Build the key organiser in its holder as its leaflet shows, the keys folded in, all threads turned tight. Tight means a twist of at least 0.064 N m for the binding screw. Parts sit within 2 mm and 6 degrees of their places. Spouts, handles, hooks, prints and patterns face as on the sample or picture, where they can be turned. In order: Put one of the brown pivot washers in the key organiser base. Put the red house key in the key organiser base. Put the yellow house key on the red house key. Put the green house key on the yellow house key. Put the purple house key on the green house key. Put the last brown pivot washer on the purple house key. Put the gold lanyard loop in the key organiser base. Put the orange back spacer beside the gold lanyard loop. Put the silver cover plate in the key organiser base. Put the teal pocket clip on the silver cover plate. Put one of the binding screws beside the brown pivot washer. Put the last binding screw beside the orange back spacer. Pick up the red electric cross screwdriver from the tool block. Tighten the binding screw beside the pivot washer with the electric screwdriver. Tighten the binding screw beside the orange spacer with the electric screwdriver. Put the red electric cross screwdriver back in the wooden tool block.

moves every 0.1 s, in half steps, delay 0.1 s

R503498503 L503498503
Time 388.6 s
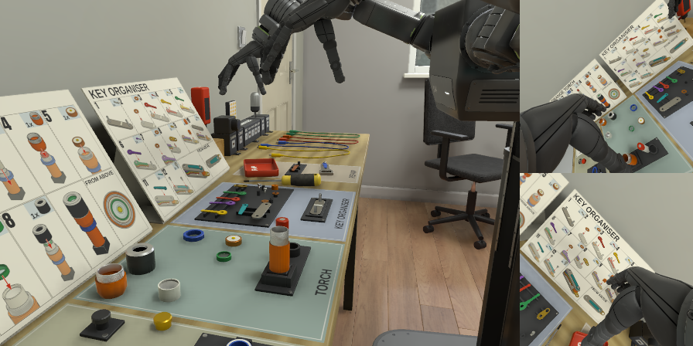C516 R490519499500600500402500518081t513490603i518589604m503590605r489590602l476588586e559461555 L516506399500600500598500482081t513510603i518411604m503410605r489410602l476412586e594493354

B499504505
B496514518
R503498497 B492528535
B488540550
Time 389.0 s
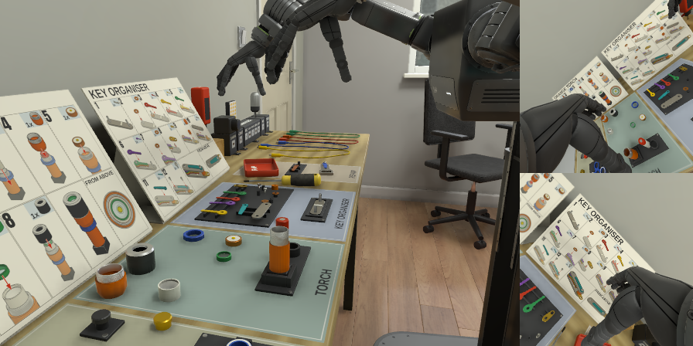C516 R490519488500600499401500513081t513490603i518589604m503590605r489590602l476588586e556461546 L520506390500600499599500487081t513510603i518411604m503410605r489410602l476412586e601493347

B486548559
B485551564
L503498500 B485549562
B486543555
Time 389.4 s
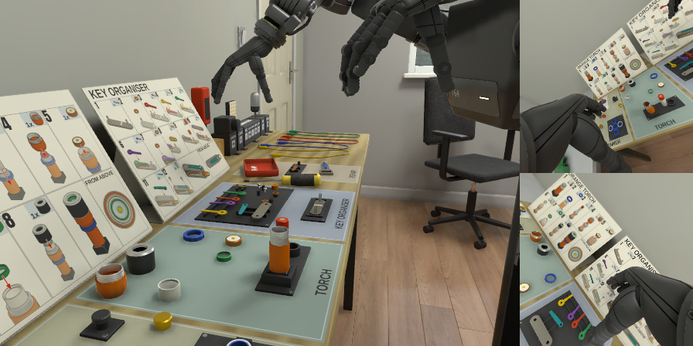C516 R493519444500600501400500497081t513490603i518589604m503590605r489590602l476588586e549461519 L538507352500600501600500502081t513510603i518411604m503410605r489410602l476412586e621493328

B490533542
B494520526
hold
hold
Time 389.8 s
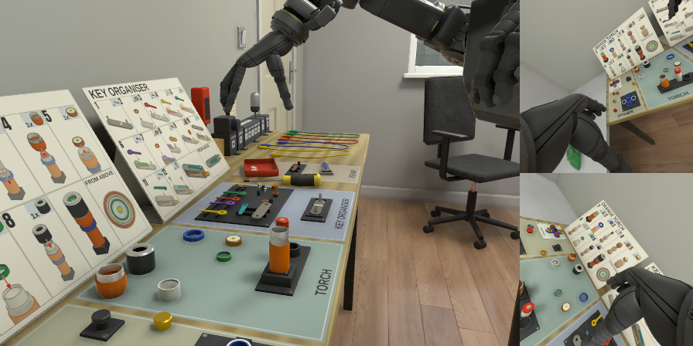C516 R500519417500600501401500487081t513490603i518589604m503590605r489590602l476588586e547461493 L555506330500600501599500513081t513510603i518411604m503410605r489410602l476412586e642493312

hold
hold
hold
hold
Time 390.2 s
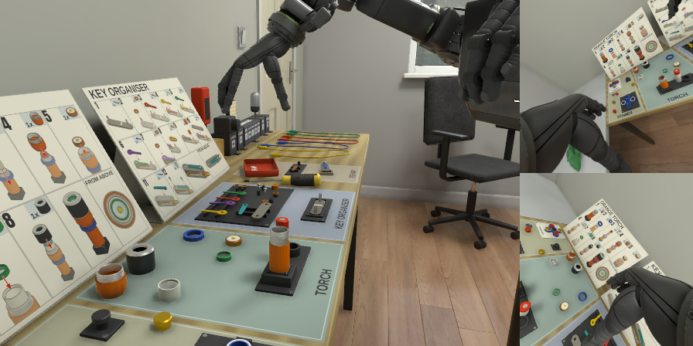C516 R499519419500600500401500487081t513490603i518589604m503590605r489590602l476588586e547461493 L554506331500600500599500513081t513510603i518411604m503410605r489410602l476412586e642493313

hold
hold
hold
R506500500497502497500
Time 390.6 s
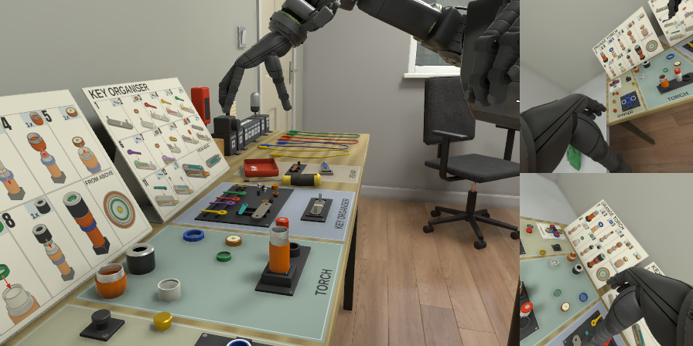C516 R499519419500600500401500487081t513490603i518589604m503590605r489590602l476588586e547461493 L554506331500600500599500513081t513510603i518411604m503410605r489410602l476412586e642493313

R513502490490504493500
R525508480476512484500e500500503
R540512469458520472500e501498507
R555512456442532456500e503496514
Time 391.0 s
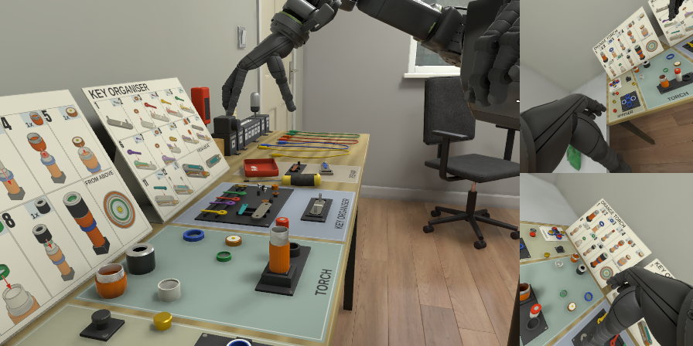C516 R501520416505600493401504490081t513490603i518589604m503590605r489590602l476588586e547462493 L554506331500600500599500513081t513510603i518411604m503410605r489410602l476412586e642493313

R569504442427546440500e501500516
R579492432414562425500e500502520
R581476425404578406500e500502523
R575454425398594387500e500502528
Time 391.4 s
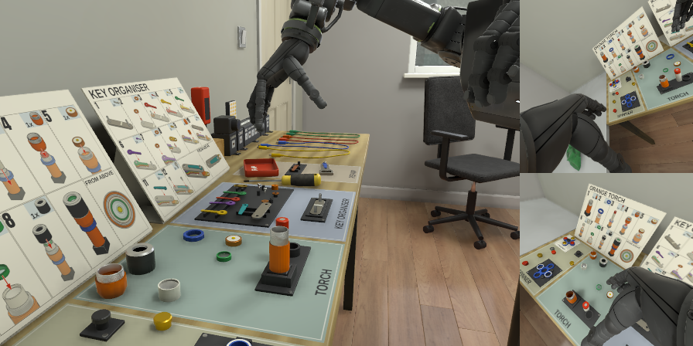C516 R515519403531576443411544510081t513490603i518589604m503590605r489590602l476588586e547461497 L554506331500600500599500513081t513510603i518411604m503410605r489410602l476412586e642493313

R561432431394610368500e501502530
R534416444394624348500e503502534
R503408463396634330500e503504537
R470414490399640316500e503506540
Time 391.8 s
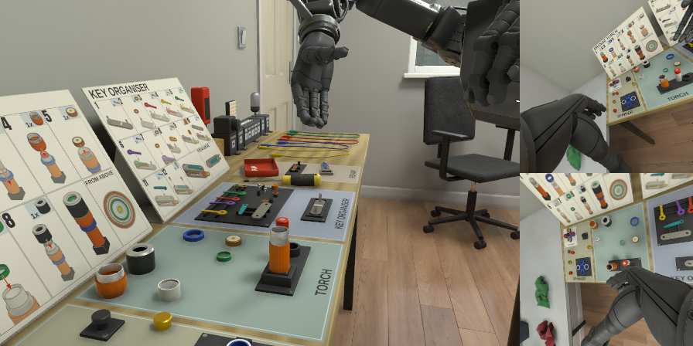C516 R522505391509507401480598505081t513490603i518589604m503590605r489590602l476588586e548460502 L554506331500600500599500513081t513510603i518411604m503410605r489410602l476412586e642493313

R441430520400644303500
R421458551401646296500
R412492579400646295500
R415526602399648299500e506508540
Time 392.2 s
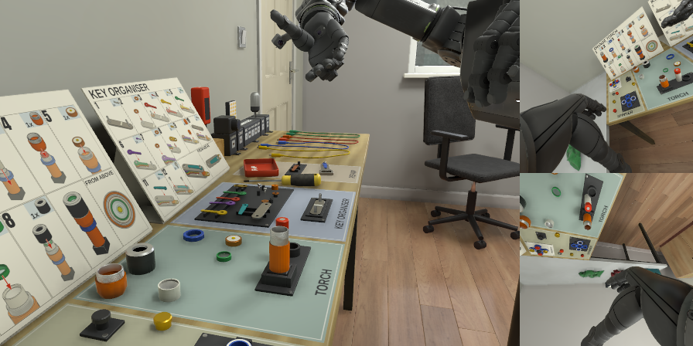C516 R510496395435491425553566446081t513490603i518589604m503590605r489590602l476588586e549460506 L554506331500600500599500513081t513510603i518411604m503410605r489410602l476412586e642493313

R430558620401650310500e507508538
R453580631407650324500e507506535
R478594637414648343500e508504534
R504600637424646361500e510502530
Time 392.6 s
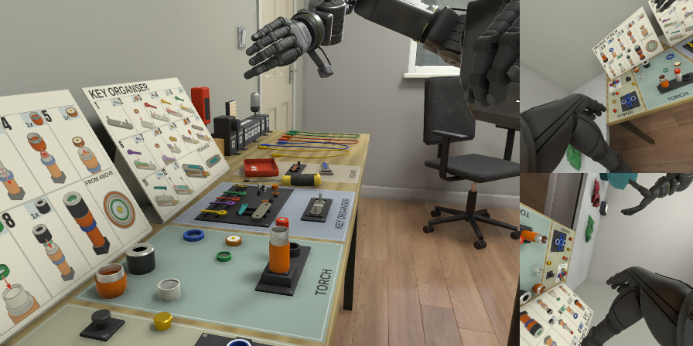C516 R498507415419556484504478403081t513490603i518589604m503590605r489590602l476588586e550461513 L554506331500600500599500513081t513510603i518411604m503410605r489410602l476412586e642493313

R527598632435640381500e510500527
R544588620449632401500e508500523
R551576608463618418500e507500518
R554562591475602435500e506498511
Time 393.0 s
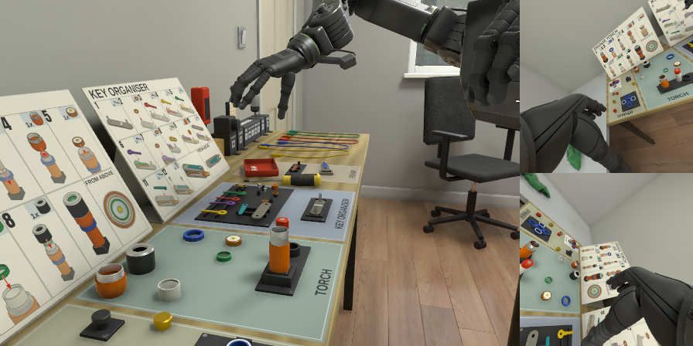C516 R504525439474596502415478452081t513490603i518589604m503590605r489590602l476588586e551462519 L554506331500600500599500513081t513510603i518411604m503410605r489410602l476412586e642493313

R549546572485582450500
R539532554490562465500
R528518534496540479500
R516510518
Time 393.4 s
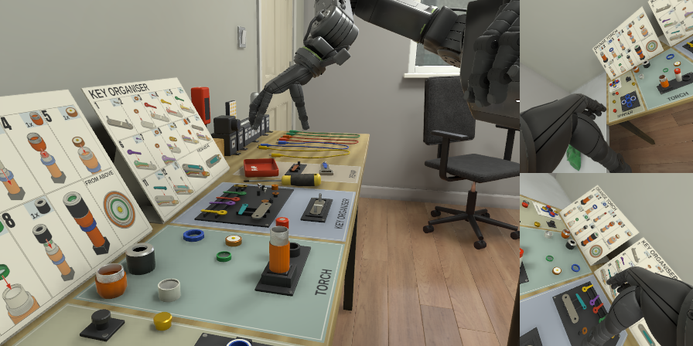C516 R511532448497600500401497488081t513490603i518589604m503590605r489590602l476588586e552462521 L554506331500600500599500513081t513510603i518411604m503410605r489410602l476412586e642493313

R508502509501508496500
hold
hold
hold
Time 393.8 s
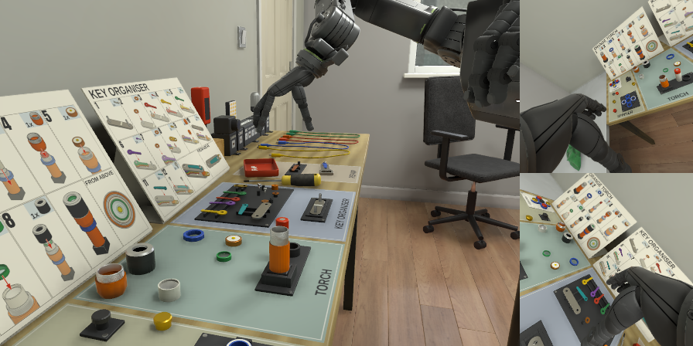C516 R512532450500600500400500494081t513490603i518589604m503590605r489590602l476588586e552462521 L554506331500600500599500513081t513510603i518411604m503410605r489410602l476412586e642493313

hold
hold
hold
R501498504
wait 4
Rm500499500
Ri498500500m500487500r500493501l500499501
Ri497500500m500460488r500468497l501483506
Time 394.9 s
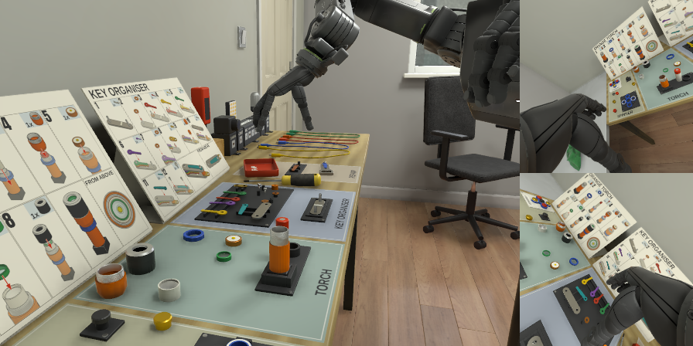C516 R512532450500600500400500494081t513490603i518589604m503589605r489590602l476588586e552462521 L554506331500600500599500513081t513510603i518411604m503410605r489410602l476412586e642493313

Ri496500500m501453471r501447476l505456499
Ri497500500m502464460r502454458l506447476
Rm502484469r502475460l504464460
Ri499500500r500496477
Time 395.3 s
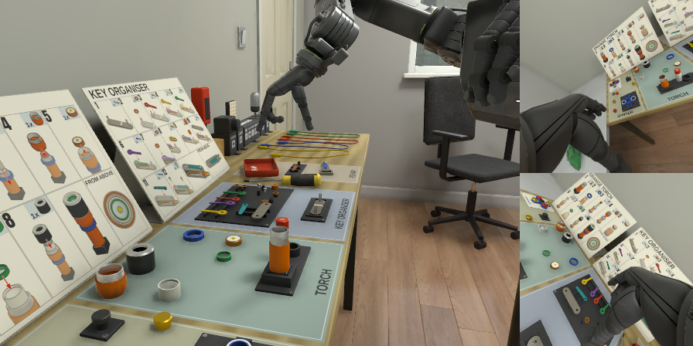C516 R512532450500600500400500494063t513490603i514589604m504541579r491539581l481545585e552462521 L554506331500600500599500513081t513510603i518411604m503410605r489410602l476412586e642493313

Rm500499495r500500494l500501485
Rr500500496l500501495
R504502507t500505501i500494501m500500499 L499500507500502500500
R508504514t500509500i500489498 L494500517500504500500
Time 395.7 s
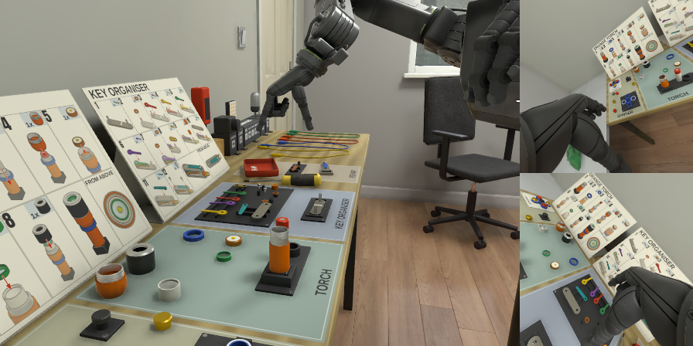C516 R512532450500600500400500494061t513489603i513589604m505537563r491534558l482533551e552462521 L554506331500600500599500513081t513510603i518411604m503410605r489410602l476412586e642493313

R514510528t500511495i500489495 L484502532500510500500
R518516541t500513489i500489488 L474504551500514500500
R524522555t500512487i500490488e520510548 L462506569500520500500
R530528569499500499500t500512491i500490492e528516559 L453510586500524500500
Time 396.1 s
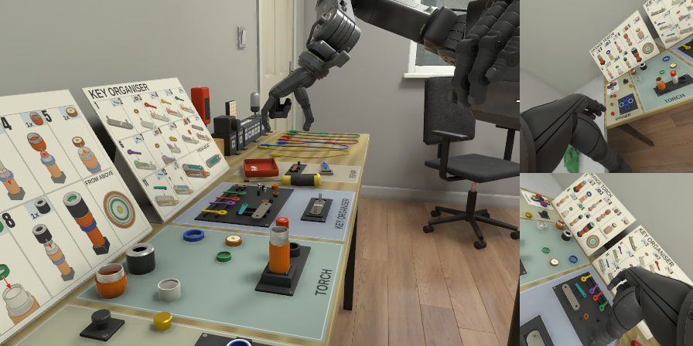C516 R514534453500600500400500494041t513502600i513574599m505537563r491533556l482533550e553463525 L551507335500600500600500508081t513510603i518411604m503410605r489410602l476412586e640492312

R534532579t501511495i501490497e535520569 L446512596500528500500e429460500
R537534585t501510499i501489500 L445512603500532500500e426446505
R538536584i501495500e544542581 L443510605500532503500e425428513
R538536584t500501500i501495500e551556585 L442510603500530503500e424422520
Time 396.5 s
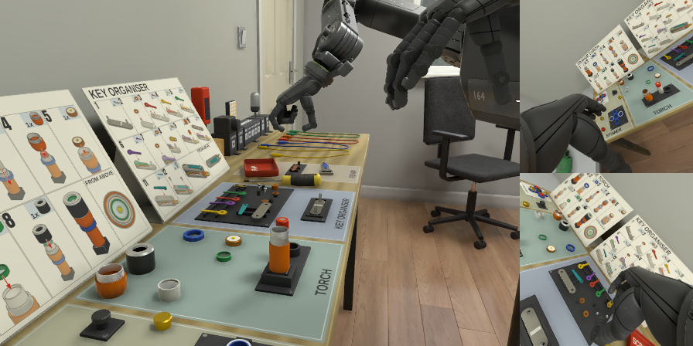C516 R518539465500600500400500494020t514516591i514561591m505537563r491533556l482533550e558466536 L543509349501600500600499493081t513510603i518411604m503410605r489410602l476412586e629487312

R535532575t500504500 L442510603500530503500
R530526564t500501499i501493498m500500499r500501498l501500499 L442512603500530500500
R521520547t500499499i500499500m500499500r500500499l501500500e537540545 L442512603501532501500
R515514533t501502499i500499500e528536534 L442514603501532501500e407438548
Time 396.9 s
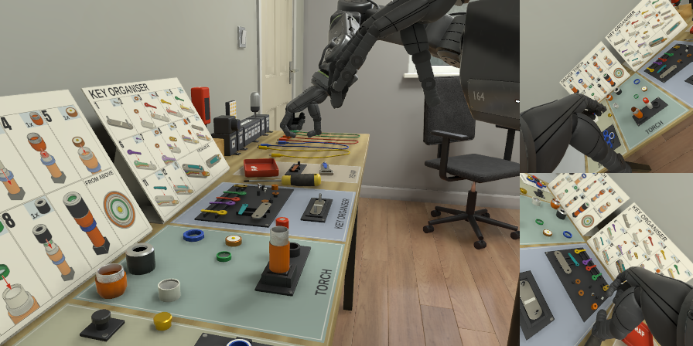C516 R524545478500600499400500494012t514521591i515554591m505537562r492534555l482533550e568476550 L532511368501600500597499474081t513510603i518411604m503410605r489410602l476412586e612472317

R510508521t501510497i501493497m500500499r500500499l500500499e520528523 L440514605501532501500e407444554
R507504513t500501500i499501500m500501500r500500501l500499500 L440512605501532501500e408442563
Rt500500501i499503501 L440512602501530501500e408454569
Rm500500501r500500501l500500501 L440510602500530503500e409470571
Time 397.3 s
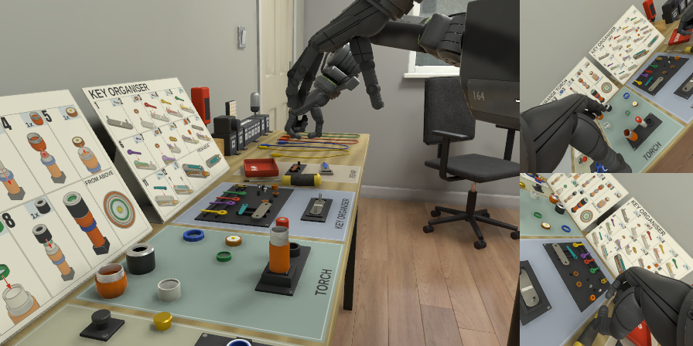C516 R525546482500600500400500494006t515526589i515551589m505536562r492534555l482533549e571479553 L523513383501600500591499459081t513510603i518411604m503410605r489410602l476412586e601465324

L447510592501528501500e418484565
L456508578501524501500e432498554
L469506557501518501500
L479504538501512501500
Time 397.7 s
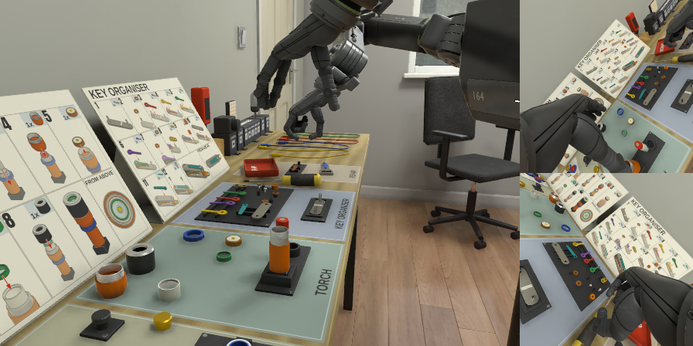C516 R525546482500600500400500494011t514523591i514556592m505537563r492533556l482533550e571480553 L513515398501600499584499445081t513510603i518411604m503410605r489410602l476412586e587460334

L487502524
L496500513501504501500
hold
hold
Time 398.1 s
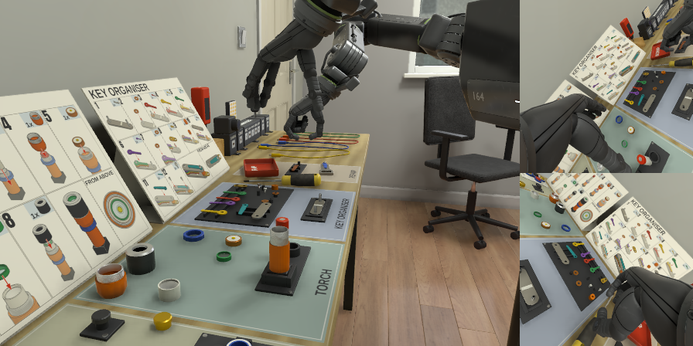C516 R525546482500600500400500494011t514523591i514556592m505537563r492533556l482533550e571480553 L510516403501600500580499441081t513510603i518411604m503410605r489410602l476412586e582461338

hold
L501498499
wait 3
R501498499
hold
hold
R497508494
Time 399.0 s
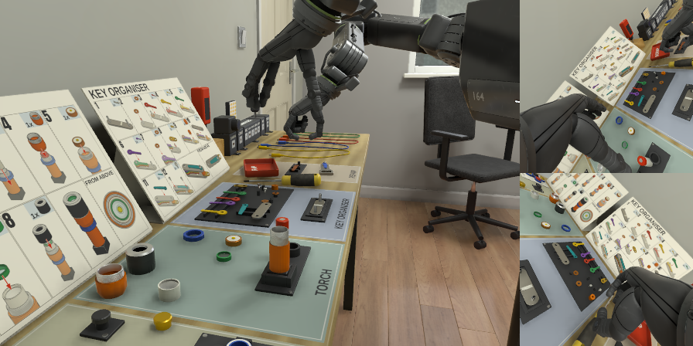C516 R525546482500600500400500494011t514523591i514556592m505537563r492533556l482533550e571480553 L510516403500600500580500440081t513510603i518411604m503410605r489410602l476412586e583461338

R490516490
R482528484500502500500
R472538480500504500500
R460554472500506500500
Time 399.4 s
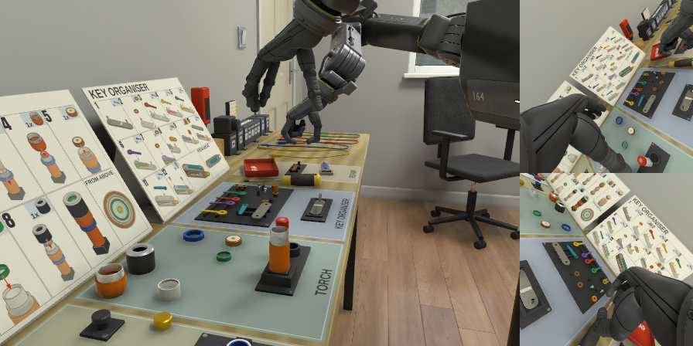C516 R523549480501600500400501494011t514523591i514556592m505537563r492533556l482533550e568480551 L510516403500600500580500440081t513510603i518411604m503410605r489410602l476412586e583461338

R449570463500508500500
R442578459500510503500e431530431
R444580457500508503500e437536431
R452566466500508503500e451530442
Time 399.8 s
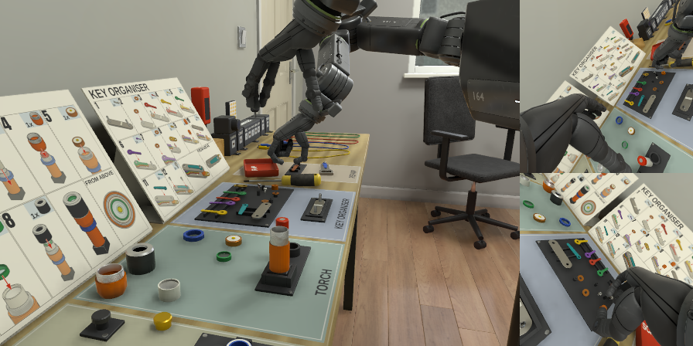C516 R515560475501600500400501499011t514523591i514557592m505537563r492533556l482533550e559484543 L510516403500600500580500440081t513510603i518411604m503410605r489410602l476412586e583461338

R465550473e463528452
R477532483499504501500
R486522489
R492512494
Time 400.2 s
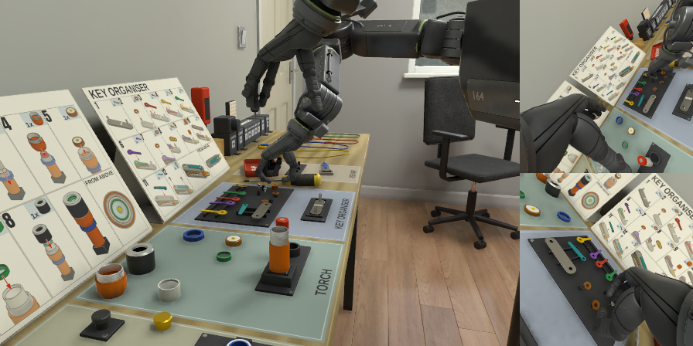C516 R509569470500600500400500502011t514523591i514557592m505537563r492533556l482533550e552488534 L510516403500600500580500440081t513510603i518411604m503410605r489410602l476412586e583461338

hold
hold
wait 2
R503508500
R503516500
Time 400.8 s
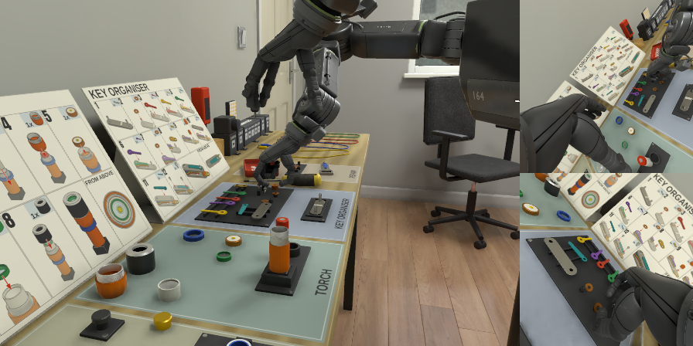C516 R508570470500600500400500502011t514523591i514557592m505537563r492533556l482533550e551489533 L510516403500600500580500440081t513510603i518411604m503410605r489410602l476412586e583461338

R503522500
R503520500
R503516500
R503512500
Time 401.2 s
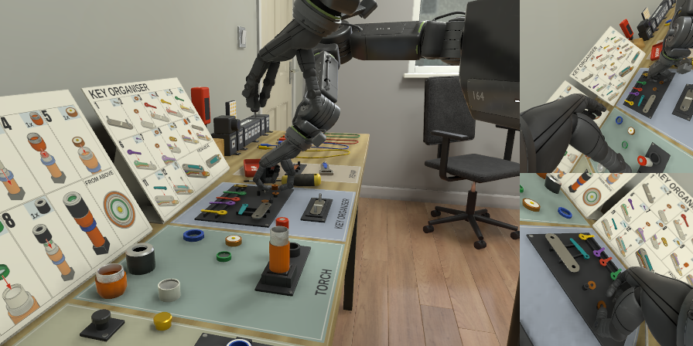C516 R508573470500600500400500502011t514523591i514557592m505537563r492533556l482533550e551491533 L510516403500600500580500440081t513510603i518411604m503410605r489410602l476412586e583461338

R501508501
hold
hold
hold
